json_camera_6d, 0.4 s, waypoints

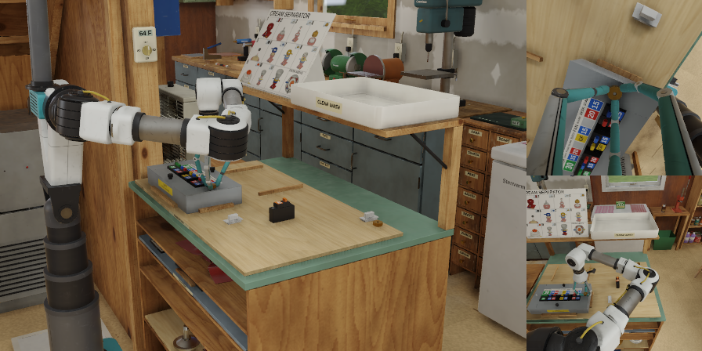R -161 27 1941, 1 95 30, -92 12 -36, 21, tips 0 -16 198, 16 8 199, -13 9 198. Base. Camera 1558, -1 -95 -30
{"arm": {"position": [-0.161, 0.027, 1.941], "rotation": [0.385, 0.274, -0.881, -0.923, 0.124, -0.364], "gripper": 0.021, "thumb": [0.000, -0.016, 0.198], "index": [0.016, 0.008, 0.199], "middle": [-0.013, 0.009, 0.198]}, "base": [0.000, 0.000, 0.000]}

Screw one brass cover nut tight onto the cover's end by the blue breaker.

{"arm": {"position": [-0.161, 0.027, 1.941], "rotation": [0.238, 0.283, -0.929, -0.971, 0.078, -0.225], "gripper": 0.026, "thumb": [0.001, 0.010, 0.187], "index": [-0.024, -0.004, 0.181], "middle": [0.017, -0.017, 0.181]}, "base": [0.000, 0.000, 0.000]}
